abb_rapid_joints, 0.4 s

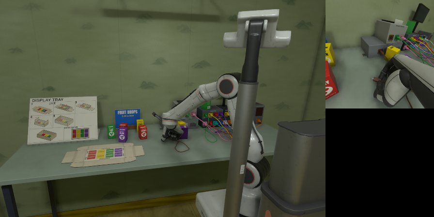R joints -32 14 116 -78 46 126, 648 219 816, 35 23 -91, 66 -75 6, 0, tips 25 53 152, 26 81 156, 9 61 94, -14 58 84, -30 58 76. Torso joints 344. Base. Camera -556 524 1391, 94 -22 -27, -22 -97 1
MoveAbsJ [-31.8,14.0,115.5,-78.3,45.7,126.3], vmax, fine, tool0;
g_MoveTo 0.0;
Set_thumb [25.4,53.5,151.7];
Set_index [25.8,80.8,156.0];
Set_middle [9.4,61.3,93.6];
Set_ring [-13.9,57.9,83.9];
Set_little [-30.4,57.8,75.6];
Set_torso [344.3];
Set_base [0.0,0.0,0.0];

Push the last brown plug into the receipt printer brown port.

MoveAbsJ [-31.8,13.7,115.5,-78.0,45.8,125.8], vmax, fine, tool0;
Set_thumb [27.4,73.5,142.7];
Set_index [30.8,56.7,140.9];
Set_middle [9.4,63.0,90.1];
Set_ring [-14.8,60.4,80.1];
Set_little [-30.4,58.9,72.7];
